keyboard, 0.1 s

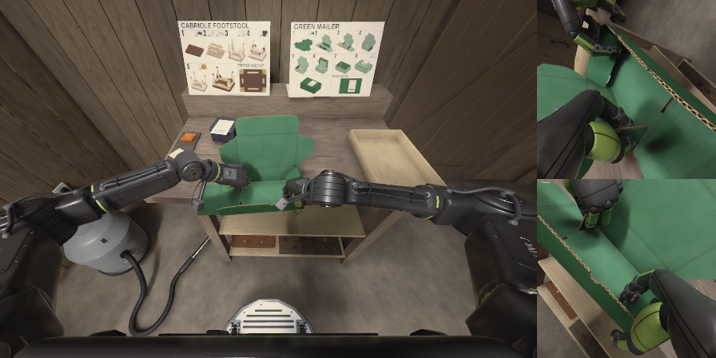R 80 501 330, -1 100 1, -34 -1 94, 47, tips 15 16 124, 24 77 126, 7 78 125, -10 40 66, -21 39 59. L -106 513 417, -2 88 47, -100 -1 -3, 0, tips 14 -39 123, 23 -51 125, 5 -50 125, -10 -43 56, -22 -42 51. Base. Head 0 49. Camera 1409, 0 75 66, 100 0 0

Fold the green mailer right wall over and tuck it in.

-
